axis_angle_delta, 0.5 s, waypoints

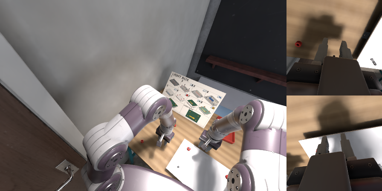R 397 -236 87, -1 0 -100, -39 -92 1, 32. L 358 6 82, -1 -1 -100, -38 -92 1, 32. Base. Camera 20 25 790, 68 23 -70, 32 -95 0

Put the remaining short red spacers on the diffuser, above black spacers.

right position: 10.7 12.9 -1.6; rotation: 0.75 -0.66 -0.02 0.6
left position: -1.3 13.5 -3.2; rotation: 0.99 -0.10 -0.05 0.4
base: 0.0 0.0 0.0
